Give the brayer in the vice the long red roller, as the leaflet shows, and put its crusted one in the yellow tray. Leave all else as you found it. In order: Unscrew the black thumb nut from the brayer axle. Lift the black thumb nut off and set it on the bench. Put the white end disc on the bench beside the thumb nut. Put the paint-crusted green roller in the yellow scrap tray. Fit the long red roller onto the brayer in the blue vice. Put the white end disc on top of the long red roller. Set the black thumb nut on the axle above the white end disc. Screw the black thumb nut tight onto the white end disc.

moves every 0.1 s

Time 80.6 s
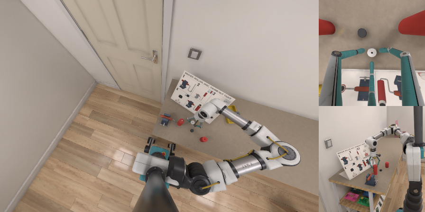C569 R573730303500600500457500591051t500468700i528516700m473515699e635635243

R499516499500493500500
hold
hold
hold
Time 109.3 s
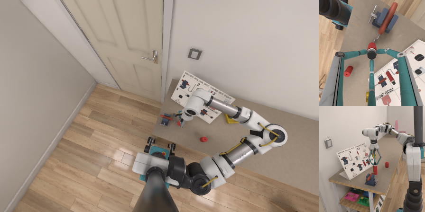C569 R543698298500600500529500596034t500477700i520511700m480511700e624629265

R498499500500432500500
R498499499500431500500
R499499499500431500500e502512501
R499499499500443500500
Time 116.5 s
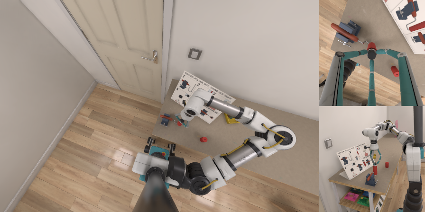C569 R543698298500600500596500470033t500477699i520512699m480511699e623621261

R498499499500432500500
R498499500500431500500e504513502
R498499499500431500500
R499499499500431500500
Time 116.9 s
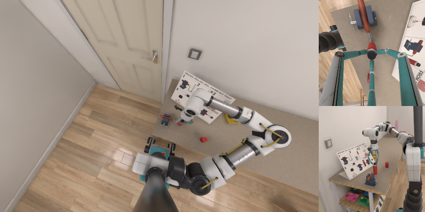C569 R543698298500600500588500547033t500477699i520512699m480511699e624625263

R499499499500432500500e503513501
R499499499500432500500
R498499499500432500500e503512501
R498499500500431500500
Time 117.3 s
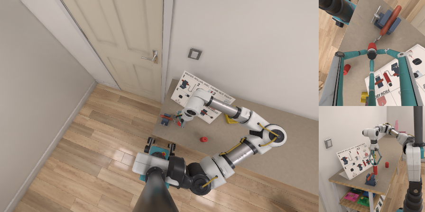C569 R543698298500600500520500598033t500477699i520512699m480511699e624629264

R499499500500431500500e503510500
R499499500500431500500
R499499499500431500500
R498499499500443500500
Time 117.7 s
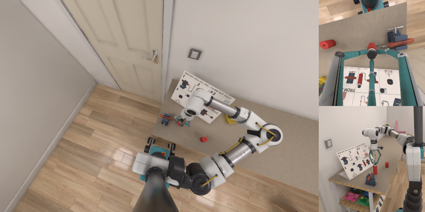C569 R543698298500600500445500584033t500477699i520512699m480511699e625633266

R499499499500464499500
hold
hold
hold
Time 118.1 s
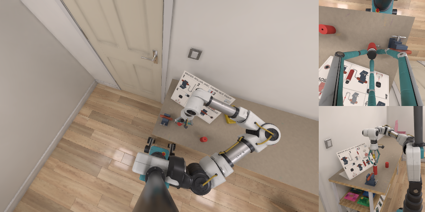C569 R543698298500600500428500570033t500477699i520512699m480511699e624634266

R499499499500500500500
Rt500503500i499499500m502499500
R498499499500502500500t500505500i497498500m504498500
R498499500500504500500t500505500m504498500
R498499500500505500500i497498500m503498500
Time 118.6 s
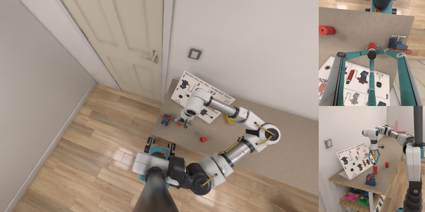C569 R543698298500600500430500571026t500481700i517510699m483510700e624634267

R499499500500509500500t500504499i497498499m504497499e502496495
R499499499500527500500t500509497i490495497m510494496
R499499499500548500500t500514495i484491494m516491493
R498499499500563500500e503493493
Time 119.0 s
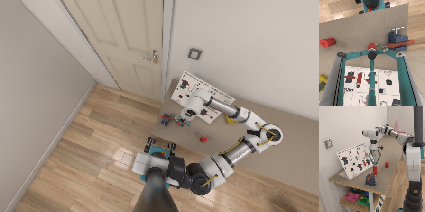C569 R543698298500600500458500591022t500483699i516508699m486509699e624633266

R498499499500570500500m514490495
R498498499500572500500i484493494m513490495e502489493
R498499500500572500500
R498499500500572500500
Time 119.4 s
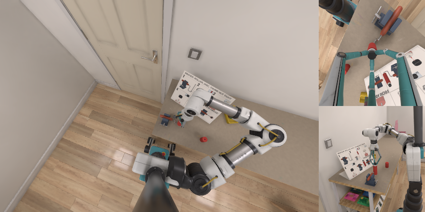C569 R543698298500600499538501593022t500483699i516509698m485509699e624629264

R498499500500573500500e500490493
R498498500500573499500
R499498500500573499500e500488493
R499499500500573500500
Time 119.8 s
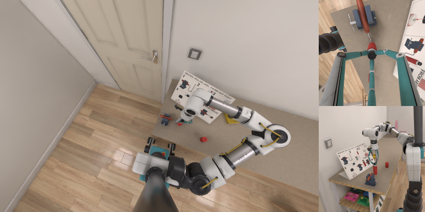C569 R543698298500600499594500534022t500483699i515509698m485509699e623625263

R499499500501573500500e501489491
R499499499501573500500
R499498500500572499500e499485492
R499499500500572500500
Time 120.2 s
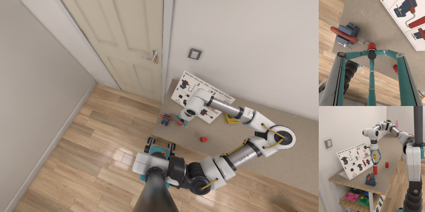C569 R543699298500600500589500454022t500483699i515509698m485509699e623621262

R499499500500573500500
R499499499500573500500i486491495m515490494e499487491
R499498499500573500500
R499498499500572499500
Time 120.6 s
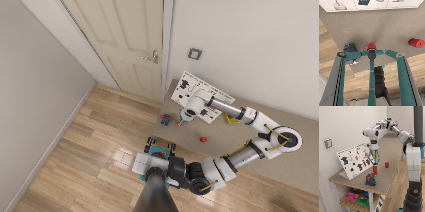C569 R543698298499600500525500403022t500483699i516509698m485509699e622616259

R499499499500572499500e497485493
R499499499500573500500
R499498499500573500500
R499499499500573500500e495484492
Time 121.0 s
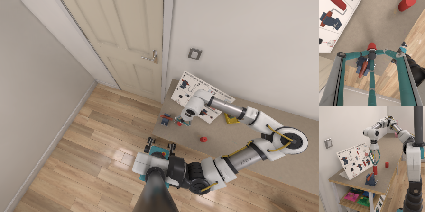C569 R543699298500600500446500416022t500483699i516509699m485509699e621611258

R499499499500573500500
R498498499500573500500
R498499499500572500500t500511496i485492494m514489494e493483492
R499499499500572500500
